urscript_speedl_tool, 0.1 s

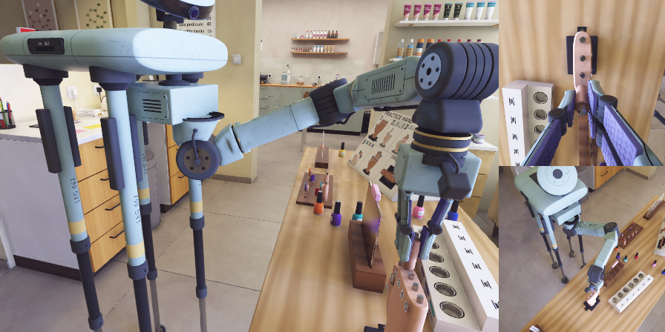R 250 249 369, 0 100 0, -97 0 26, 15. Base. Camera 451, 1 33 94, 100 -2 0

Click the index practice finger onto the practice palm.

speedl(in_tool([0.000, 0.000, 0.040, 0.00, 0.00, 0.00]), a=5)
rq_move(255)
set_base([0.000, 0.000, 0.00])
